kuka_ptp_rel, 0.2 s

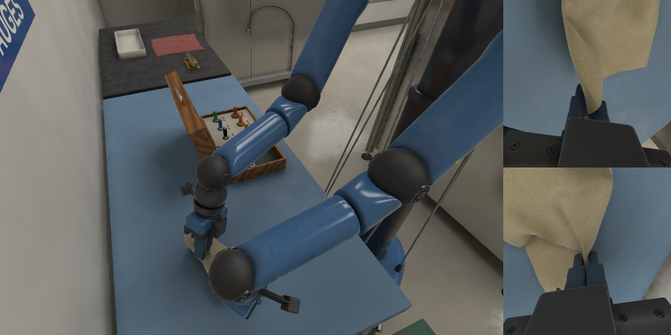R joints -21 32 56 2 -68 -96, 653 11 54, 30 16 -94, 84 42 34, 6. L joints -2 39 45 8 -100 -61, 586 169 54, -27 -13 -95, -85 -43 31, 6. Torso joints 754. Base. Camera 716 393 691, -34 -64 -69, -88 48 -1

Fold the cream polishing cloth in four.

R: PTP_REL {A1 -0.01, A2 -0.11, A3 0.18, A4 -0.01, A5 -0.04, A6 0.01}
R: GRIP(3.2)
L: PTP_REL {A1 -0.01, A2 -0.15, A3 0.33, A4 0.00, A5 -0.15, A6 0.04}
L: GRIP(3.3)
